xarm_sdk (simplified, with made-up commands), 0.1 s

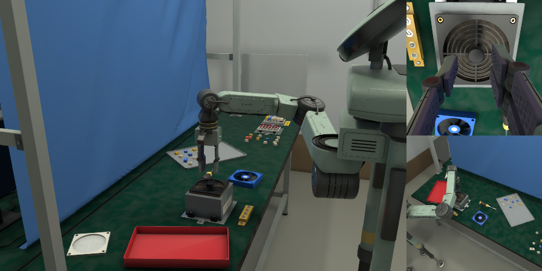R 649 -176 181, 0 0 -100, 100 -1 0, 37. Base. Camera 240 1002 712, 32 -89 -31, -94 -34 -2
arm.set_servo_cartesian([649.1, -176.1, 180.6, 180.0, -0.1, 89.2])
arm.set_gripper_position(259)
base.move(0.0, 0.0, 0.0)

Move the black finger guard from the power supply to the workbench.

arm.set_servo_cartesian([650.8, -184.6, 164.1, 180.0, -0.1, 89.1])
base.move(-0.1, 0.0, 0.0)
